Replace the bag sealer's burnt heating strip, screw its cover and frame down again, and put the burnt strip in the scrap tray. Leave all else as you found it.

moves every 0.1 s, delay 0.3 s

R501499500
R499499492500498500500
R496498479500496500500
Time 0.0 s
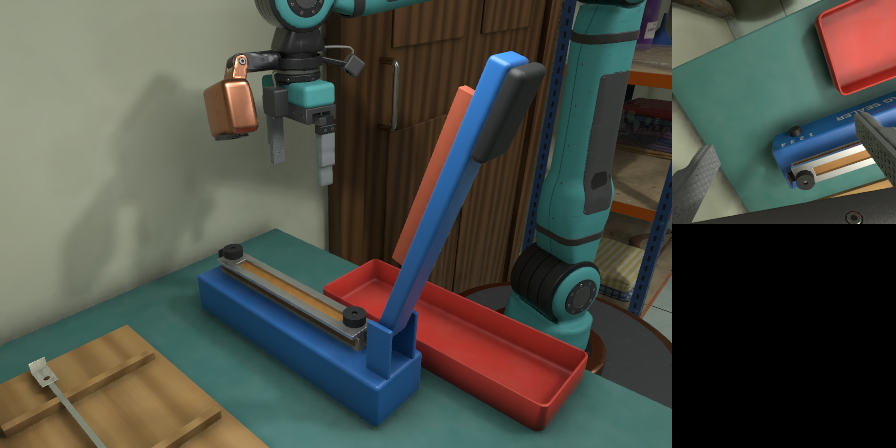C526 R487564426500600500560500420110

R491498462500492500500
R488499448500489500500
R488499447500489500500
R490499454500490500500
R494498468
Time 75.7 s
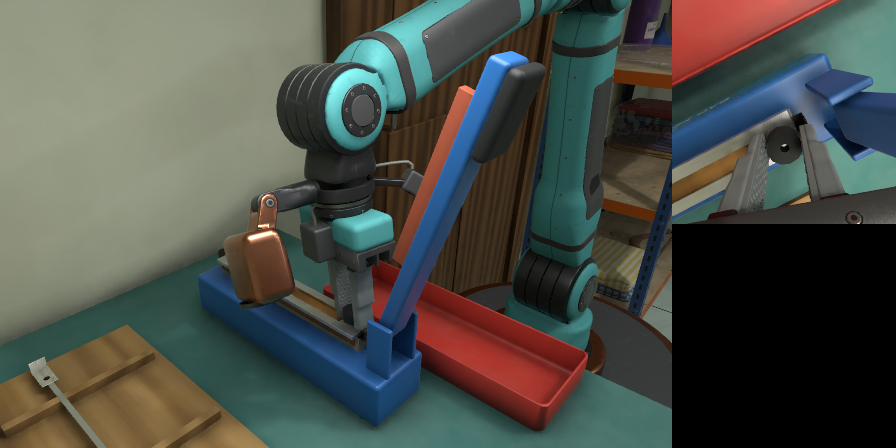C526 R504587369510599491560486421026

R500496501499489501500
R500496501499497500500
hold
hold
R501499500
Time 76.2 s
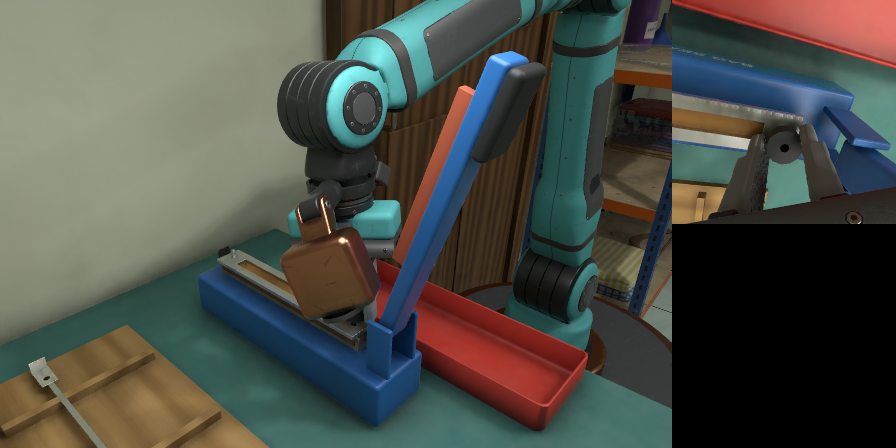C526 R504586369510599491596488473026

R501499500
R501496500
R501488500500500500504
R499483502
R495484506
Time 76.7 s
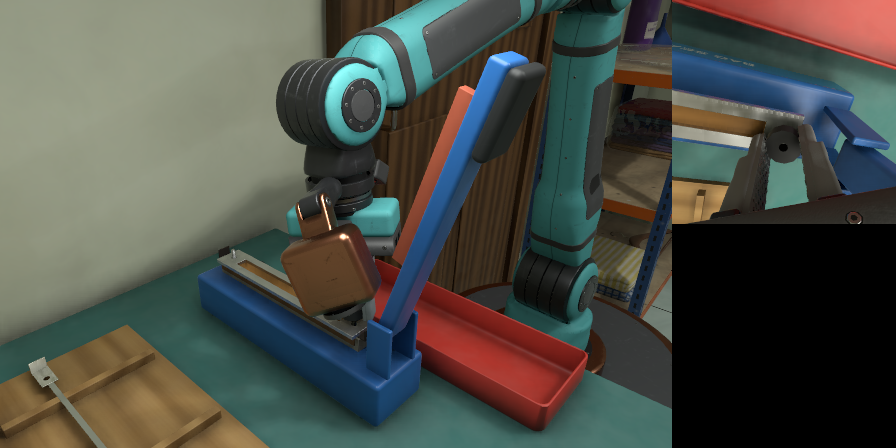C526 R504586369510599491596488474024

R490490515500499500500
R485495527500496501500
R483500540500493502500
R484505553500488503500
R485511560501483503500
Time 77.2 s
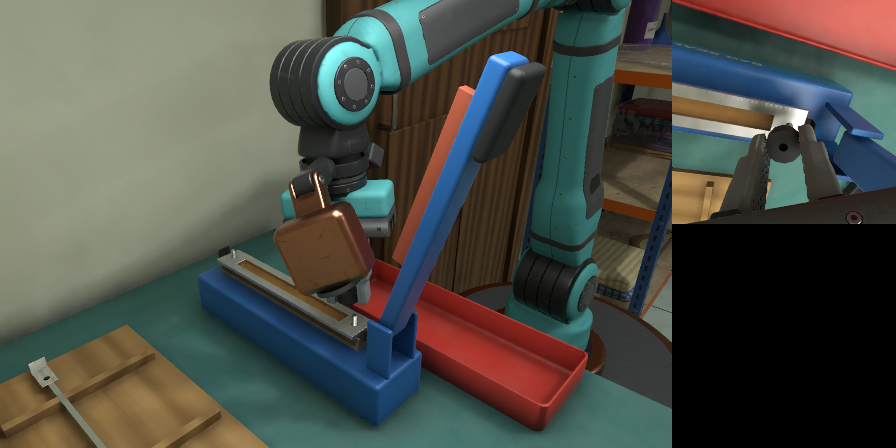C526 R502582371510599491596488474024

R486517563501478504500
R486523563501472505500
R486528562502467506500
R486531560503462507500
R485534557503459507500
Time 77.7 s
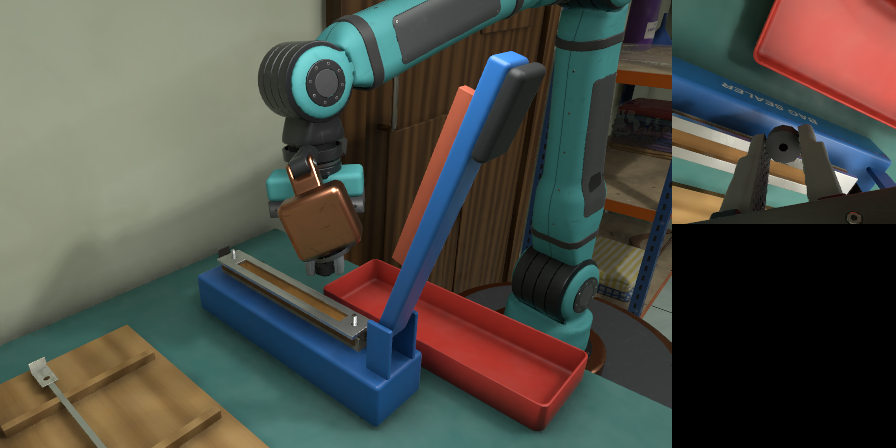C526 R495586393508599493600492496024

R487534550503462506500
R490534538503470504500
R494531525503480503500
R497525513
R499518505
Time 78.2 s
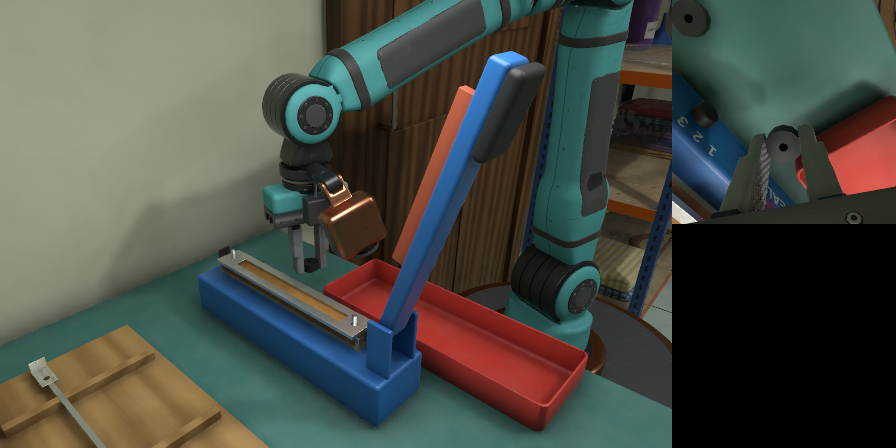C526 R489599417502600498588499547024

R501512501
R501508500
hold
hold
hold
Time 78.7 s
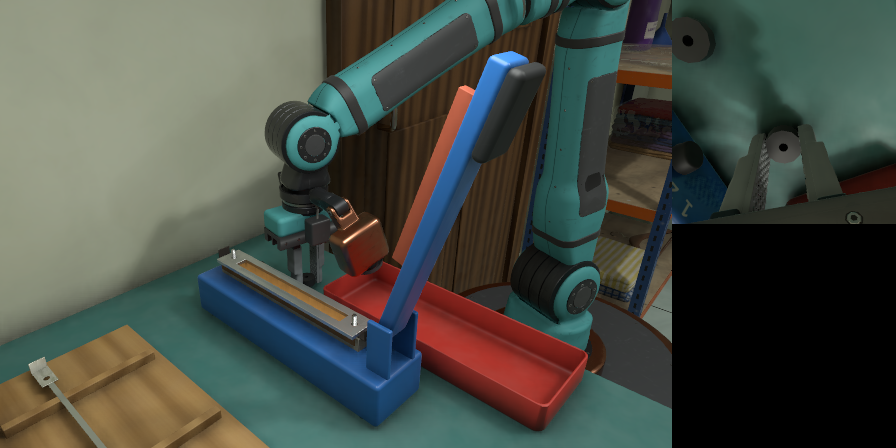C526 R488608421500600500582500558024

R501500500500500500518
hold
hold
hold
hold
